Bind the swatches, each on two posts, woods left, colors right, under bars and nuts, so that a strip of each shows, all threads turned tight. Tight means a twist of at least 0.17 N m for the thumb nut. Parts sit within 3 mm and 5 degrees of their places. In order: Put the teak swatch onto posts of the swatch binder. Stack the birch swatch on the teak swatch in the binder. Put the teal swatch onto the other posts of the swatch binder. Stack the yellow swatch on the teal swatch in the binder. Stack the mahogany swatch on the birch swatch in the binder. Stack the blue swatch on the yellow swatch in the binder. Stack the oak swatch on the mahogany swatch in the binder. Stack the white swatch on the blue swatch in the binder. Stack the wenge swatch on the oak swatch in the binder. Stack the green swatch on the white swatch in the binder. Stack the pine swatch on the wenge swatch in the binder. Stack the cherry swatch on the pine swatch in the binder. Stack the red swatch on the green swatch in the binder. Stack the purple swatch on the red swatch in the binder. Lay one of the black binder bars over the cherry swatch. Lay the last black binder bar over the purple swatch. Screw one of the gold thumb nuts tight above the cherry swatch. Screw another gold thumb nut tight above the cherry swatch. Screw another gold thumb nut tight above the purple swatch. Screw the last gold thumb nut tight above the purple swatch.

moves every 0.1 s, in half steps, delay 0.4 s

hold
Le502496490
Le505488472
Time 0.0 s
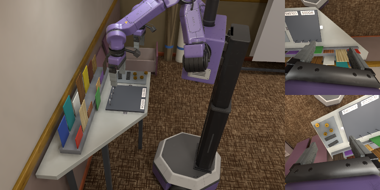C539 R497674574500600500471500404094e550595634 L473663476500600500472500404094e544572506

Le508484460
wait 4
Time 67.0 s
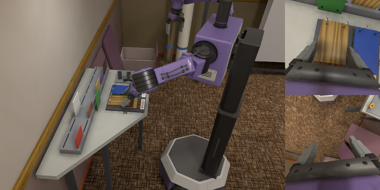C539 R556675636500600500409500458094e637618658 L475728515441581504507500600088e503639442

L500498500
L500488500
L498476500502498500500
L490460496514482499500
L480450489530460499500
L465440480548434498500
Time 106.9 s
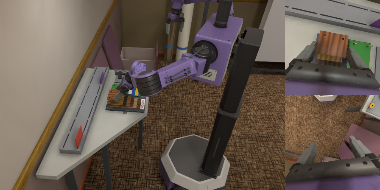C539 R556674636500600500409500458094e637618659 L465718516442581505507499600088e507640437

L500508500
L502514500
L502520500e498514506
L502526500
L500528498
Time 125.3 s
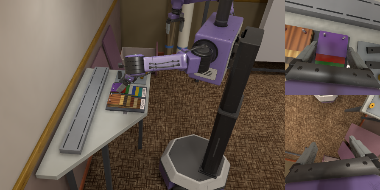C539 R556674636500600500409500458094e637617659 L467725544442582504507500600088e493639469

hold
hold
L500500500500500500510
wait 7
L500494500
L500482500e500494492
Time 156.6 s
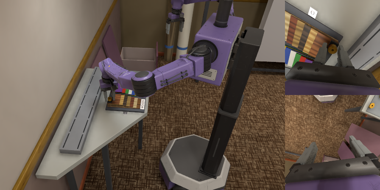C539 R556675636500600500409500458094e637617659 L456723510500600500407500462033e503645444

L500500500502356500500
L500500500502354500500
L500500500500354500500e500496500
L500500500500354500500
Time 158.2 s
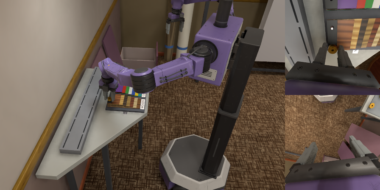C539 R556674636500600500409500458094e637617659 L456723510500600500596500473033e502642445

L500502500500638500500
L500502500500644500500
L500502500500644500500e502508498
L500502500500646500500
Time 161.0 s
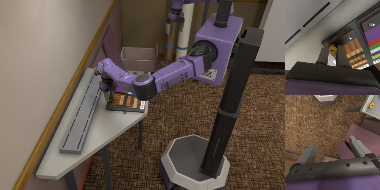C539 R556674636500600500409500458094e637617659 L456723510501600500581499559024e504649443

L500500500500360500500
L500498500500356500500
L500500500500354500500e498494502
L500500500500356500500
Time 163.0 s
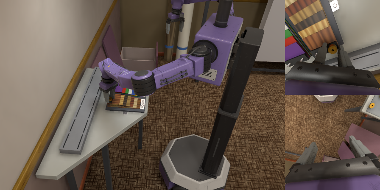C539 R556674636500600500409500458094e637617659 L456723510500600500447500415033e502645444

L500500498500356500500
L500500500500358500500e500496500
L500500500500374500500
L500500500500398500500
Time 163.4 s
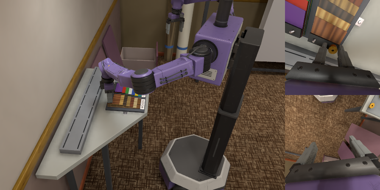C539 R556675636500600500409500458094e637617659 L456723510500600500529500404033e502643445

L500500500500434500500
hold
hold
hold
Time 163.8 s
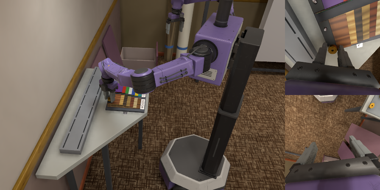C539 R556674636500600500409500458094e637617659 L456723510501600500588499453033e502642445

hold
L500500500500532502481
L500500500500566502500
L502500500500604500500e504508494
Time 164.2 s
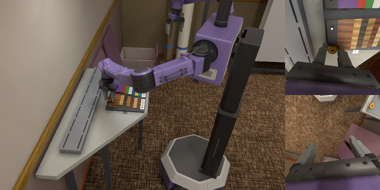C539 R556674636500600500409500458094e637617659 L456723510501600500596499473033e502642445

L500500500500626500500
L500500500500638500500
L500500500500642500500e502512498
L500500500500644500500
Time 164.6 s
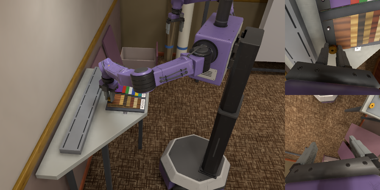C539 R556674636500600500409500458094e637617659 L456723510500600500588500453025e502642445

L500500500500646500500
L500500500500646500500e502508498
L500500500500646500500
L500500500500646500500
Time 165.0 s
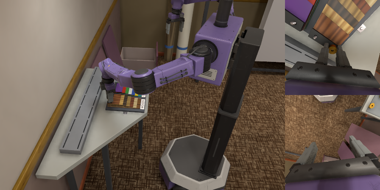C539 R556674636500600500409500458094e637617659 L456723510500600500529500404025e502643444

L500500502500646500500e502508498
L500500502500646500500
L500500502500644500500e504514496
L500500502500644500500
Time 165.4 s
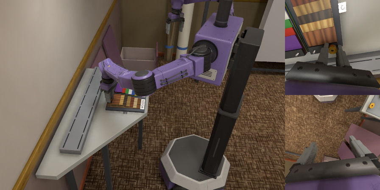C539 R556674636500600500409500458094e637617659 L456723510500600500447500415025e503645444

L500500502500646500500
L500500502500646500500e500508502
L502500502500646500500
L502500502500646500500
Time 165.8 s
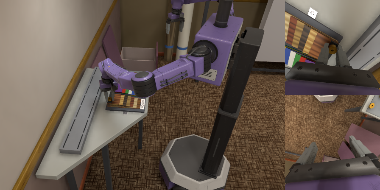C539 R556674636500600500409500458094e637617659 L456723510500600500402500482025e503646444

L502500502500646500500e502512500
L502500502500646500500
L502500502500646500500
L502500502500646500500
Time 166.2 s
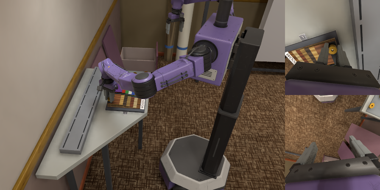C539 R556674636500600500409500458094e637617659 L456723510500600500421500562025e503647444

L502500500500646500500e502512500
L502500500500646500500
L502500500500642500500
L502500500500626500500
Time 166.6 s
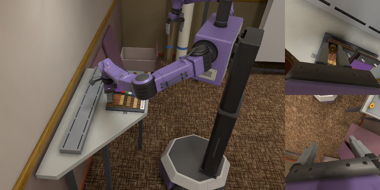C539 R556674636500600500409500458094e637617659 L456723510500600500484500599025e503648444

L502500500500598500510
L502500500500534500508e502506498
L502500500500468500500
L500500500500410500500
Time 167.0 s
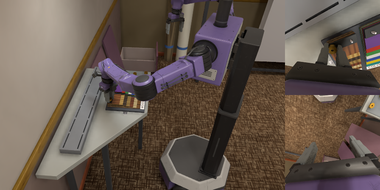C539 R556674636500600500409500458094e637617659 L456723510500600500570500571025e504650443

L500500500500378500500
L500500500500362500500e498494502
L500498500500356500500
L500500498500354500500
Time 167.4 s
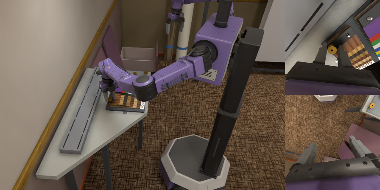C539 R556674636500600500409500458094e637617659 L457724510500600500580500559033e504650443

L500500498500354500500e500494498
L500500500500354500500
L500500500500354500500
L500500500500356500500e498494502
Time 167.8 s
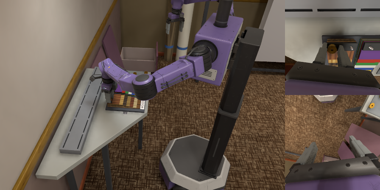C539 R556674636500600500409500458094e637617659 L456723510501600500515500599033e504649443

L500498500500356500500
L500500500500356500500
L500500500500354500500e498496502
L500500500500354500500
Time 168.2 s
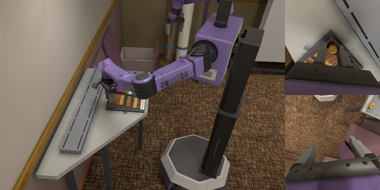C539 R556674636500600500409500458094e637617659 L456724510500600500436500577033e503648443

L500500500500354500500
L500498500500354500500e498492502
L500498500500354500500
L500500500500354500500
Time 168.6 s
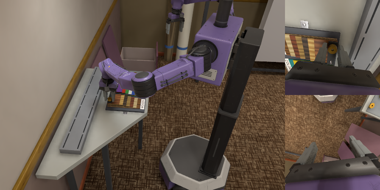C539 R556675636500600500409500458094e637617659 L456724510500600500400500504033e503646444

L500500500502354500500e498492502
L500500500502356500500
L500500500502356500500e500498500
L500500500500356500500
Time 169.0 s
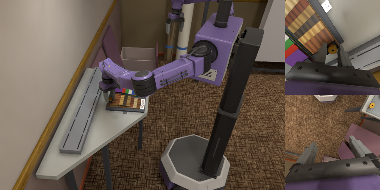C539 R556674636500600500409500458094e637618659 L456723510500600500431500428033e503645444

L502500500500354498500
L500500500500354500500e500494500
L500498500500358500500
L500500500500374500500
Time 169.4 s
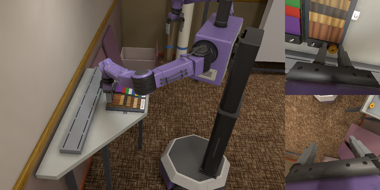C539 R556674636500600500409500458094e637617659 L456723510500600500508500400033e502644444

L500500500500396500500
L500500500500434500500
hold
hold
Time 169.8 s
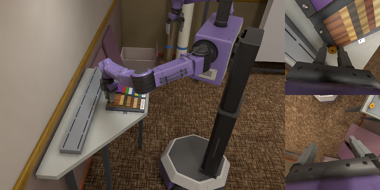C539 R556674636500600500409500458094e637617659 L456723510500600500579500439033e502643445

hold
hold
L500500500500532500482e504508494
L500500500500564500500
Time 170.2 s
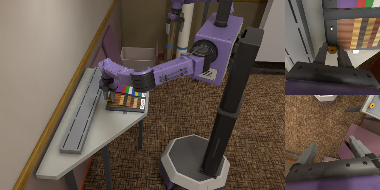C539 R556675636500600500409500458094e637617659 L456724510500600500596499472033e502641445

L500500500500602500500
L500500500500624500500
L500500500500638500500e502512498
L500500500500644500500
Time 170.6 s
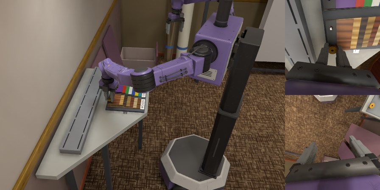C539 R556675636500600500409500458094e637617659 L456723510500600500594500465024e502641445

L500500500500646500500
L500500500500646500500e502512498
L500500500500646500500
L500500500500646500500
